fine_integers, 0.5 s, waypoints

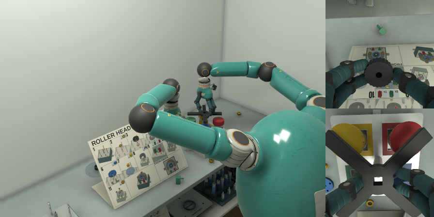R 531 -37 182, 0 -4 -100, -98 -19 1, 43, tips 0 -31 145, 12 30 147, -12 30 146. L 379 263 221, 0 0 -100, -7 100 0, 29, tips 0 24 145, 12 -23 146, -12 -22 146. Base. Camera -626 894 979, 76 -45 -46, -52 -85 -4
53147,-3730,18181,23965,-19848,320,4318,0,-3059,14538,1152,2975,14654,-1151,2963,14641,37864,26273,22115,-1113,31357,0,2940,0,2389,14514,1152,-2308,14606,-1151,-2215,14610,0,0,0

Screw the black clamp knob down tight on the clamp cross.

53169,-3698,15523,23995,-19884,405,2802,0,-1671,14170,1151,1934,14414,-1151,1893,14373,37863,26269,22109,-1112,31361,2,1402,0,633,13913,1152,-753,14104,-1152,-1100,14296,15,7,2
